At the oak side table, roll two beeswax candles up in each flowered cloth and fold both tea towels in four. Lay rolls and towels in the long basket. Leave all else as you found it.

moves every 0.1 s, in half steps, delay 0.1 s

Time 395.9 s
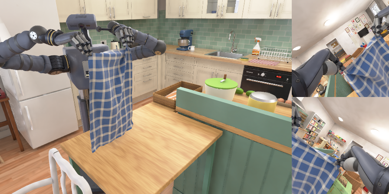C524 R437539459566574490573433483000t515551623i525546624m502552627r488547622l473549609e316551483 L471539514531574441461567563000t509449621i520459622m504444628r487453621l472451609e519551572

R467468506 L479468506500498500500e481446509
R476478504501500499500 L486478505e486462508
R489488502 L493488501
hold
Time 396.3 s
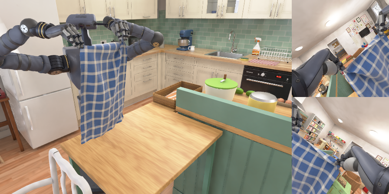C524 R431534460567574490572433483000t515551623i525546624m502552627r488547622l473549609e314552485 L467534515531574441460567563000t509449621i520459622m504444628r487453621l472451609e516543574

hold
L501500501
hold
hold
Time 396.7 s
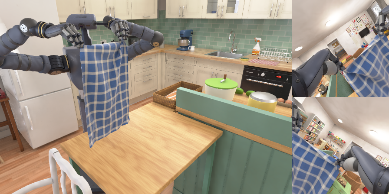C524 R432534460567574491572433483000t515551623i525546624m502552627r488547622l473549609e313552485 L467534515531574441460567563000t509449621i520459622m504444628r487453621l472451609e516542574

hold
hold
hold
hold
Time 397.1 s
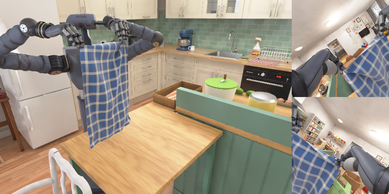C524 R431534460567574490572433483000t515551623i525546624m502552627r488547622l473549609e313552485 L467534515531574441460567563000t509449621i520459622m504444628r487453621l472451609e516542574

hold
hold
hold
hold
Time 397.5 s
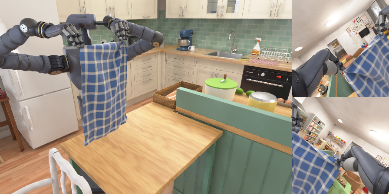C524 R431534460567574490572433483000t515551623i525546624m502552627r488547622l473549609e313552485 L467534515531574441460567563000t509449621i520459622m504444628r487453621l472451609e516542574

hold
hold
hold
hold
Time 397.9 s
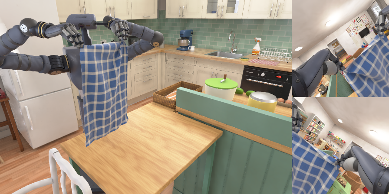C524 R432534460567574491572433483000t515551623i525546624m502552627r488547622l473549609e313552485 L467534515531574441460567563000t509449621i520459622m504444628r487453621l472451609e516542574

hold
hold
hold
hold
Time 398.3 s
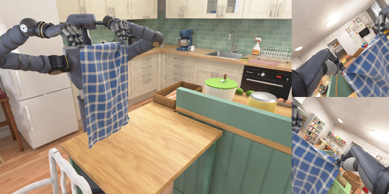C524 R431534460567574490572433483000t515551623i525546624m502552627r488547622l473549609e313552485 L467534515531574441460567563000t509449621i520459622m504444628r487453621l472451609e516542574

hold
hold
hold
hold
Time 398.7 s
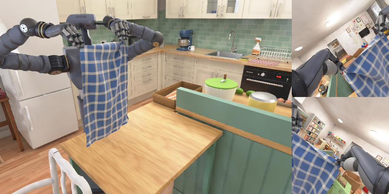C524 R431534460567574490572433483000t515551623i525546624m502552627r488547622l473549609e313552485 L467534515531574441460567563000t509449621i520459622m504444628r487453621l472451609e516542574

hold
hold
hold
hold
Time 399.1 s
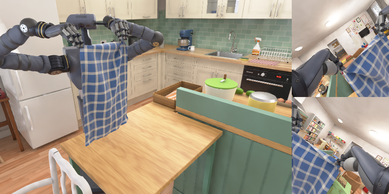C524 R431534460567574490572433483000t515551623i525546624m502552627r488547622l473549609e313552485 L467534515531574441460567563000t509449621i520459622m504444628r487453621l472451609e516542574

hold
hold
hold
hold
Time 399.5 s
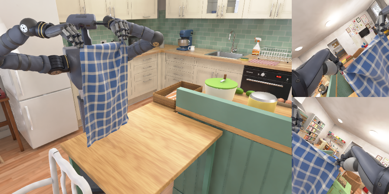C524 R431534460567574490572433483000t515551623i525546624m502552627r488547622l473549609e313552485 L467534515531574441460567563000t509449621i520459622m504444628r487453621l472451609e516542574

hold
hold
hold
R500510500 L500512500e503500506
R500524500499500501500 L500524500e505500511
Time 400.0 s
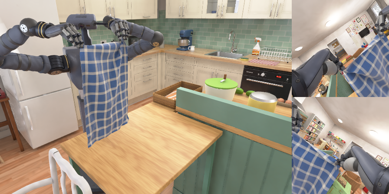C524 R432534460567574490572433483000t515551623i525546624m502552627r488547622l473549609e313552485 L467534515531574441460567563000t509449621i520459622m504444628r487453621l472451609e517542574

R501538499500498503500 L501538501e509500519
R503548497501498504500 L503548500501498501500e511500520
R506552495500500506500 L504552499504500502500e509500521
R509550495500500506500 L507550499506500503500e512504522
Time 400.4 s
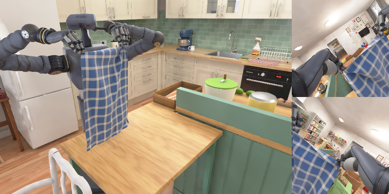C524 R432542460565575491574434484000t515551623i525546624m502552627r488547622l473549609e312554485 L467542515531575441460566563000t509449621i520459622m504444628r487453621l472451609e518543577

R517544489500500506500 L519546493504500504500e515516519
R529540484501500507500 L529540484504500504500
R537532478 L537532478506500503500
R542528474 L540526476
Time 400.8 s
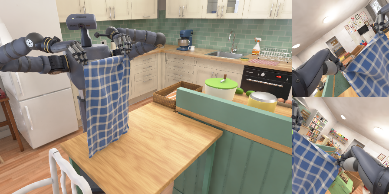C524 R436553457561579492577438483000t515551623i525546624m502552627r488547622l473549609e316556482 L471553512529578444458563566000t509449621i520459622m504444628r487453621l472451609e523548582

R542522474 L542522474
R542516474 L542518474
R540518476 L542518477
R539524477 L542524477
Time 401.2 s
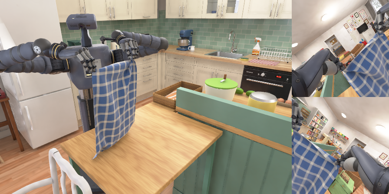C524 R446558450561579492577438484000t515551623i525546624m502552627r488547622l473549609e325556477 L481558506529578445458562566000t509449621i520459622m504444628r487453621l472451609e527555587

R537530478 L537530478497500500500
R535534478500500497500 L535532478e511526520
R533534480 L533534480499500499500e511526520
R533534480499500496500 L533534480497500497500e509526519
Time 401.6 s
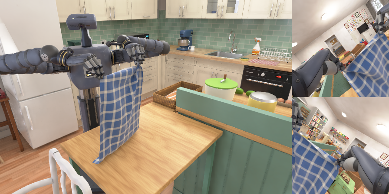C524 R453564446562578492577438484000t515551623i525546624m502552627r488547622l473549609e330558475 L488564502529578444458563566000t509449621i520459622m504444628r487453621l472451609e529560590

R533534480 L533534480
R532536481 L532536481497500500500
R532536481499502499500e530516491 L533538483497500500500
R530538480499502496500e530520491 L533538483497500497500
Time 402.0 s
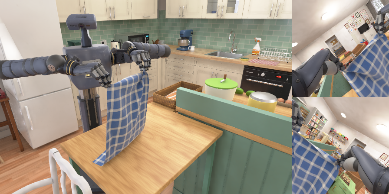C524 R461573441563577491575436484000t515551623i525546624m502552627r488547622l473549609e339564472 L497573496530577443459564564000t509449621i520459622m504444628r487453621l472451609e531568594

R532538481e529526492 L532536481
R532538481500500497500e536530491 L530538480499500499500
R530536480e534536493 L532538481497500500500
R530538480499500499500e536536494 L533538483
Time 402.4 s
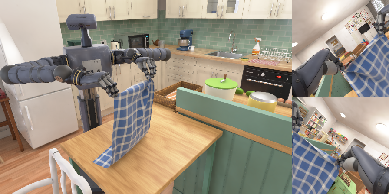C524 R468580437565576491574435484000t515551623i525546624m502552627r488547622l473549609e344569470 L503580492531575442460566564000t509449621i520459622m504444628r487453621l472451609e532572596

R532538481497500497500e537534495 L533538483499500499500
R532538481e535534497 L530538483497500497500
R530538483500500497500 L529538481
R530538483500500497500 L532538481
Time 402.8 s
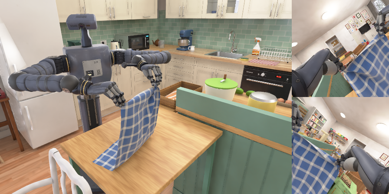C524 R475590432566575491573433485000t515551623i525546624m502552627r488547622l473549609e354579469 L511590487532574441460567563000t509449621i520459622m504444628r487453621l472451609e532578598

R530536480 L532538481497500500500
R530538480500502497500 L532538481
R532538481 L532538481499500499500
R532538481497500497500 L532536481497500497500e499514499
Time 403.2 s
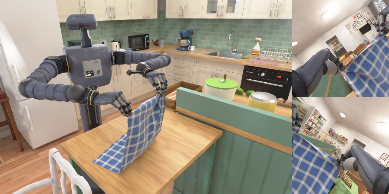C524 R482599427567573490572432484000t515551623i525546624m502552627r488547622l473549609e364588470 L518599483532573440460568562000t509449621i520459622m504444628r487453621l472451609e532583598

R532536481499500496500 L532536481e497512494
R530538480 L530536483496500498500e497514494
R529534481499500496500 L529536484e496522493
R524530485 L524530485497500497500e497516494
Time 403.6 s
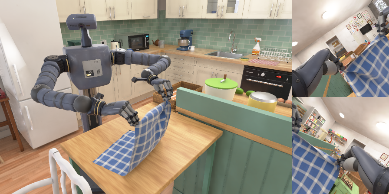C524 R488606423569572490571431485000t515552623i525546624m502552627r488547622l473549609e373594473 L524606479533572438461570560000t509449621i520459622m504444628r487453621l472451609e532585598

R520524489 L520522489e497512494
R514516492 L514514492
hold
hold
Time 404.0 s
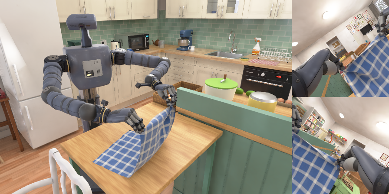C524 R494612420570571490569430485000t515552623i525546624m502552627r488547622l473549609e382597476 L529612476534570438462571560000t509449621i520459622m504444628r487453621l472451609e531589597

hold
L500500500
hold
hold
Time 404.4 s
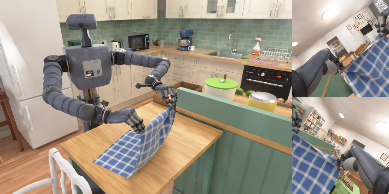C524 R493612420570571490569430485000t515552623i525546624m502552627r488547622l473549609e382597476 L529612476534570437462571560000t509449621i520459622m504444628r487453621l472451609e531589597

hold
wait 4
R499506493500498500500 L494508497499496501500
R498518486500496497500 L489518494
R495530483500494497500 L483530491500494500500
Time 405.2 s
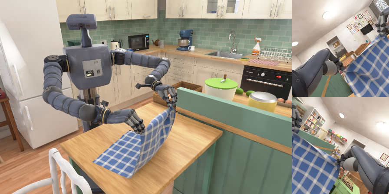C524 R493613419570571490569429486000t515552623i525546624m502552627r488547622l473549609e385598477 L528613475534570438461571559000t509449621i520459622m504444628r487453621l472451609e531590595

R491540481500494500500 L478538491500494500500
R483540491501496501500 L472538496503496500500
R476538501 L469536505e495514489
R469534508500500503500 L464532512501500501500e495512491
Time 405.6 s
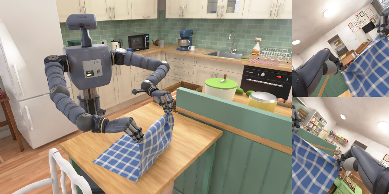C524 R491620417571570493570429488000t515552623i525546624m502552627r488547622l473549609e389598479 L524620474536571439459570558000t509449621i520459622m504444628r487453621l472451609e529594592

R467530512501502504500 L464530515503500503500
R467530515501502504500 L464528517
R467530517500500503500 L465528519503500503500
R468530519500500503500 L467530517
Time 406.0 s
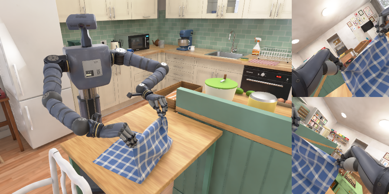C524 R484628419569572493571431487000t515552623i525546624m502552627r488547622l473549609e378606477 L516627477535572440458569559000t509449621i520459622m504444628r487453621l472451609e528597591

R468530519501500504500e453516494 L467528517504500502500
R468532516e458512496 L467532517
R470534515500500503500 L468532516503500503500
R471534516501500504500 L468534516503500503500
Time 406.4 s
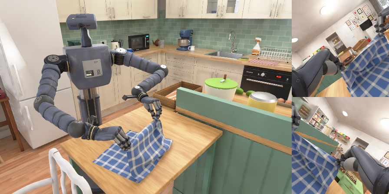C524 R477635423567574493573433487000t515552623i525546624m502552627r488547622l473549609e367610477 L509634481534574442457567561000t509449621i520459622m504444628r487453621l472451609e527601591

R471532516501498504500 L471534516503500503500e493516496
R471532516501498504500 L471536516504500502500e495514494
R471534516501500504500 L468532516504500502500e493516496
R471534516 L470534517503500503500e492518497
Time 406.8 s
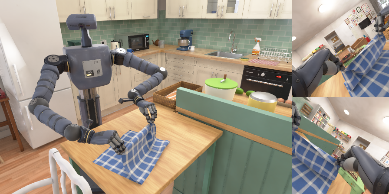C524 R471642427564576494575435487000t515552623i525546624m502552627r488547622l473549609e359614478 L502641485533576444456565562000t509449621i520459622m504444628r487453621l472451609e525605590

R471532516500500503500 L471534516503500503500
R471532516501500504500 L471534516504500502500
R471532516501500504500 L470534517504500502500
R471534516500500506500 L470534517503500503500
